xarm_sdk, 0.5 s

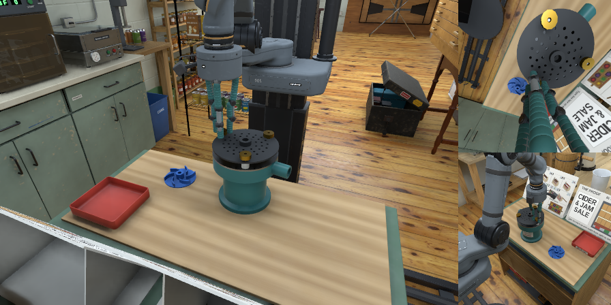R 509 -8 1018, 0 0 -100, 30 95 0, 24. Base. Camera 1078 255 1334, -78 -34 -52, -38 92 -2
arm.set_servo_cartesian([509.3, -8.2, 1018.0, 179.9, -0.1, 162.7])
arm.set_gripper_position(161)
base.move(0.0, 0.0, 0.0)

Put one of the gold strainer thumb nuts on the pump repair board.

arm.set_servo_cartesian([509.7, -9.8, 1030.9, 179.8, -0.2, 160.3])
arm.set_gripper_position(98)
base.move(0.1, 0.0, 0.0)
